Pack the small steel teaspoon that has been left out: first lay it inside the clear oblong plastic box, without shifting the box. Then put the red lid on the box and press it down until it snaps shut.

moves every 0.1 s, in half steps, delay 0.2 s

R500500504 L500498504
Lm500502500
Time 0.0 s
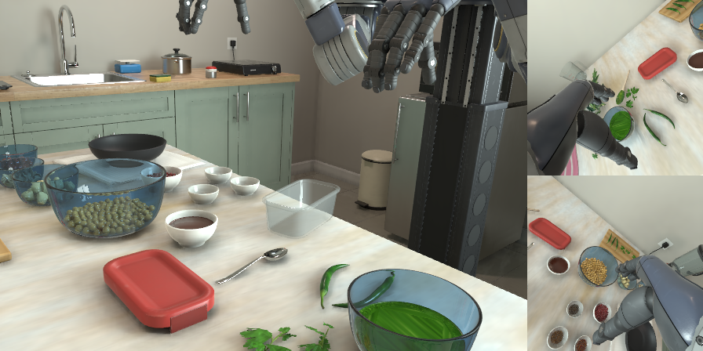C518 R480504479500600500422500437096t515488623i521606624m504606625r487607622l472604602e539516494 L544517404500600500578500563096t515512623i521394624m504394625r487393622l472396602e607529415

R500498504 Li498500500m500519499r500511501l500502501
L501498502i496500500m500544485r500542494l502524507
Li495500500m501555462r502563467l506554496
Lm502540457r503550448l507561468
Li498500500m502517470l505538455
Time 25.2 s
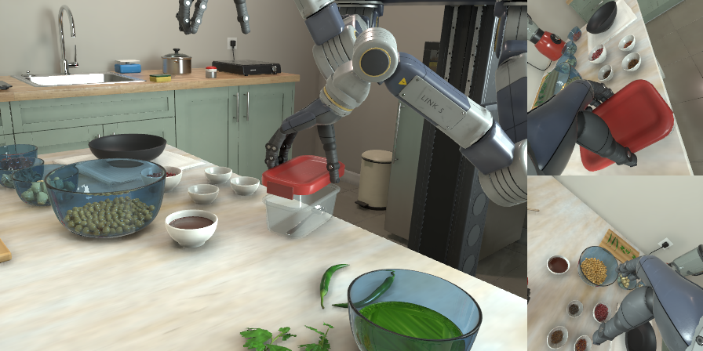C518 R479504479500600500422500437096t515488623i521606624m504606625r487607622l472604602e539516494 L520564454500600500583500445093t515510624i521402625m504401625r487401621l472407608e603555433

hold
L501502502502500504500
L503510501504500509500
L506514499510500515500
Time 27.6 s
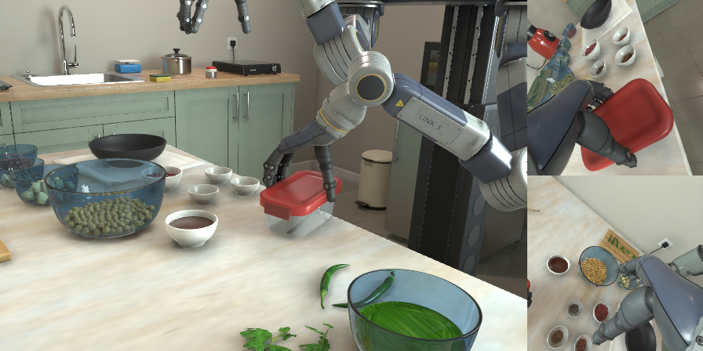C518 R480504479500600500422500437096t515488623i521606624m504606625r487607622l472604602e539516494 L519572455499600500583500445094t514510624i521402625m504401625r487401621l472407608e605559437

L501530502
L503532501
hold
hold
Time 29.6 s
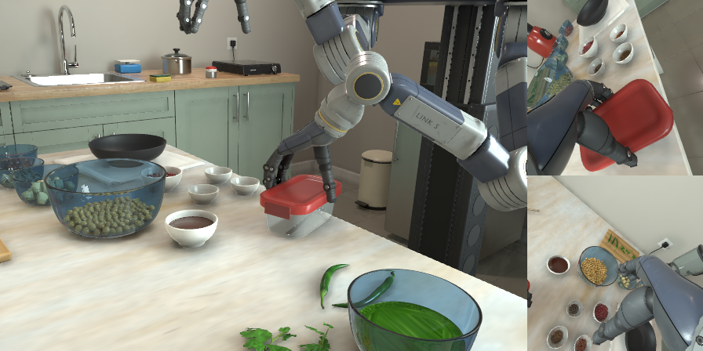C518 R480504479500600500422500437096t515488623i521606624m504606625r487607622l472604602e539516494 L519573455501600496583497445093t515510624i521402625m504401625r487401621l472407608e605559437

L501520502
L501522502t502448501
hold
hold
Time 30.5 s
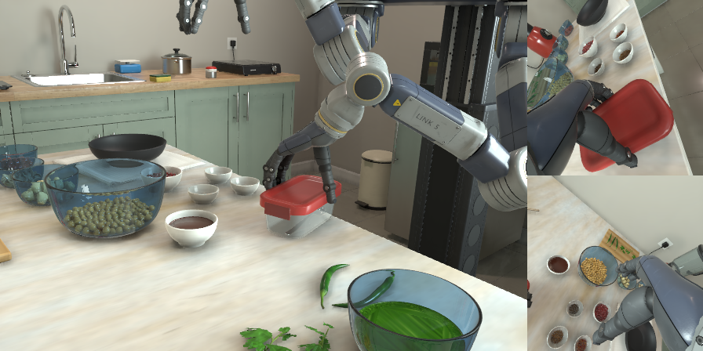C518 R479504479500600500422500437096t515488623i521606624m504606625r487607622l472604602e539516494 L519574455501600496583497445094t516511623i521402625m504402625r487402621l472408608e605559437

Lt499504498i500497500m500497500r500497500l500496498
Lt499504497i500497500m500496500r500496500l500495498
Lt499509494i500487495m500488496r500487497l500492496
Lt500506496i500489495l500485492
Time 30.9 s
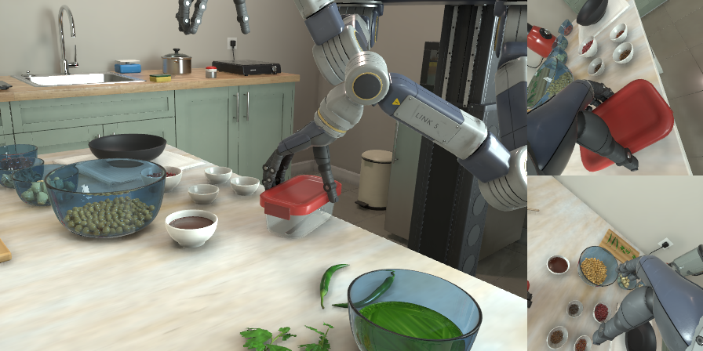C518 R479504479500600500422500437096t515488623i521606624m504606625r487607622l472604602e539516494 L519573455502600496583497445096t515514622i521399625m504399625r487399621l473406607e605559437

Lt502502499i500493497m500493498
Lt500497502
Lt499497502l499496497
Lt499499501l499496497
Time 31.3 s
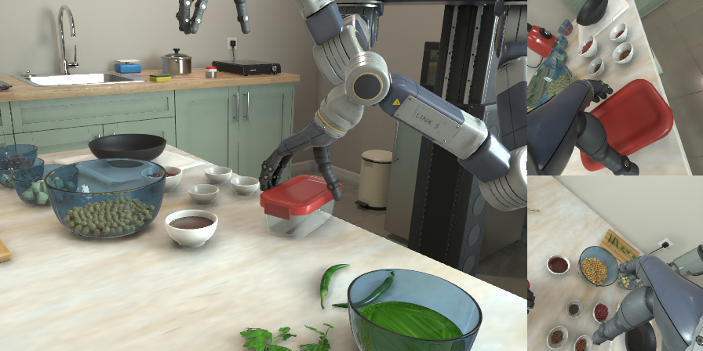C518 R479504479500600500422500437096t515488623i521606624m504606625r487607622l472604602e539516494 L519573455502600497583497445096t515522618i521387620m504388621r487387618l473394601e605559437

Lt502500500
Lt501500500
L501496502l499497498
L501480502
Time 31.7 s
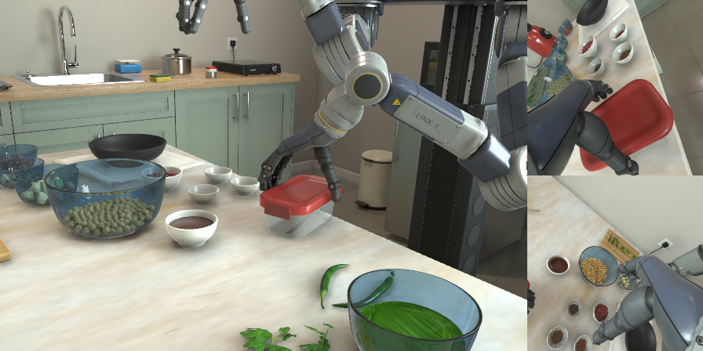C518 R479504479500600500422500437096t515488623i521606624m504606625r487607622l472604602e539516494 L519573455502600497583497445096t515519620i521387621m504387622r487386618l473391599e605559437

L501460502l499499499
L503440501
L509426496
L521418488
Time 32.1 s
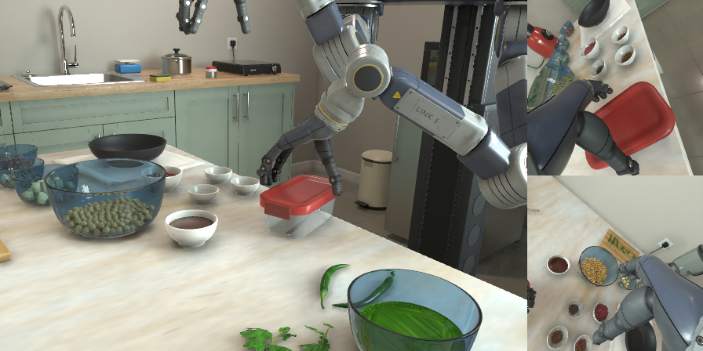C518 R479504479500600500422500437096t515488623i521606624m504606625r487607622l472604602e539516494 L519569455502600497583497445096t516518620i521387621m504387622r487386618l472389598e604557435

L531416482
L535428481
L531444482e503470474
L524458486e505476478
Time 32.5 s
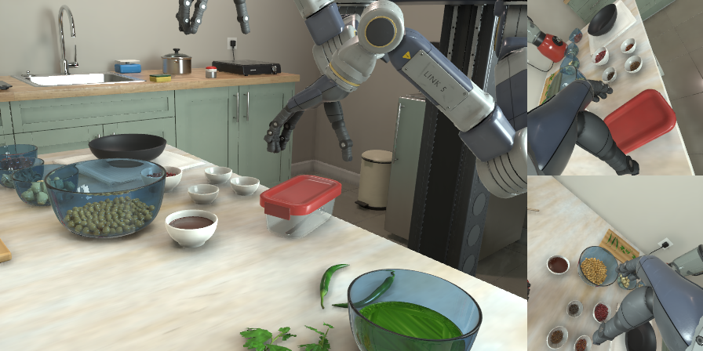C518 R479504479500600500422500437096t515488623i521606624m504606625r487607622l472604602e539516494 L523552452501600496583497445096t516518620i521387621m504387622r487386618l472389598e600549429

L516472492e508478480
L508486498e507484488
L503496501
hold
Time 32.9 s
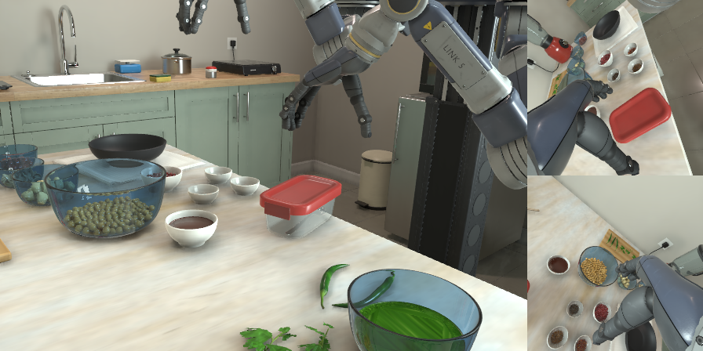C518 R480504479500600500422500437096t515488623i521606624m504606625r487607622l472604602e539516494 L529542449501600497583497445096t516518620i521387621m504387622r487386618l472389598e601544424

hold
hold
hold
hold
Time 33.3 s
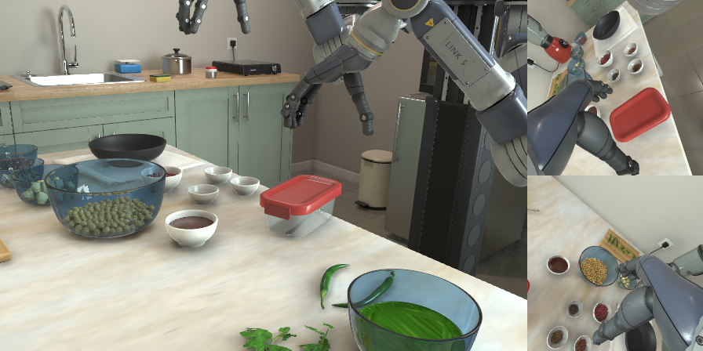C518 R479504479500600500422500437096t515488623i521606624m504606625r487607622l472604602e539516494 L529542448502600497583497445096t516518620i521387621m504387622r487386618l472389598e602543424

hold
hold
hold
hold
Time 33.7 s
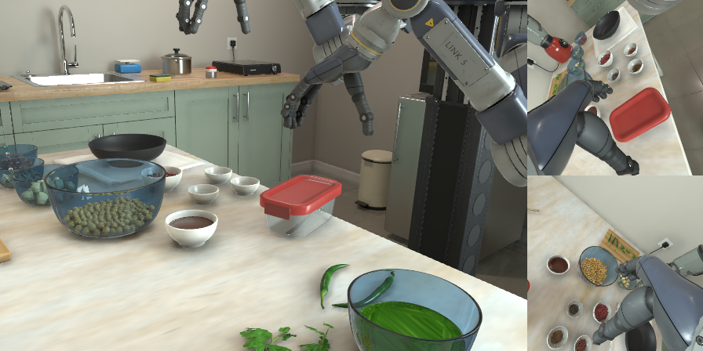C518 R479504479500600500422500437096t515488623i521606624m504606625r487607622l472604602e539516494 L529542448502600497583497445096t516518620i521387621m504387622r487386618l472389598e602543424

done
